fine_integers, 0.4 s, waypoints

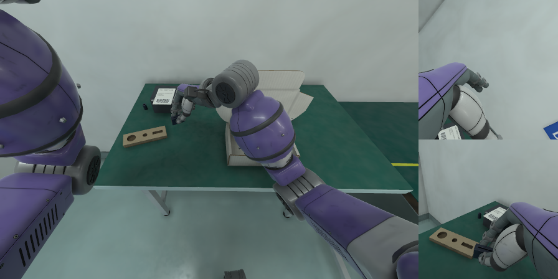R 527 27 154, 2 46 -89, 96 25 15, 7, tips 15 34 124, 23 56 126, 6 57 125, -10 42 56. L 525 107 454, 81 -57 -14, -56 -82 9, 96, tips 15 12 123, 23 -106 124, 6 -106 125, -10 -40 66. Base. Camera 177 -12 457, 63 -10 -77, -16 -99 0
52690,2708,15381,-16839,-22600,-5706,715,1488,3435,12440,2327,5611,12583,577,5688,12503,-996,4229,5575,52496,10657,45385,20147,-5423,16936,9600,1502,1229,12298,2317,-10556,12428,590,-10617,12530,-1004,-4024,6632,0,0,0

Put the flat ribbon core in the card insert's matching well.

58978,10984,10854,-18582,-20961,-4873,0,1740,4921,11945,2200,4822,12268,591,5128,12227,-994,4233,5567,52491,10628,45386,20137,-5438,16929,9600,1501,1196,12309,2324,-10562,12426,596,-10618,12530,-1002,-4025,6621,-1,-1,0
